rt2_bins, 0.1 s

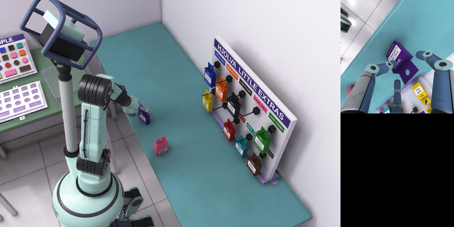R 264 262 911, 43 12 -89, 86 24 45, 63, tips 0 -10 147, 47 27 147, -47 28 147. Base. Camera -35 -839 2231, 26 59 -76, 91 -42 -2

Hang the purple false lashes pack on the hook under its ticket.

0 128 128 122 128 128 128 142 128 128 128 128 128 128 128 128 128 128 128 128
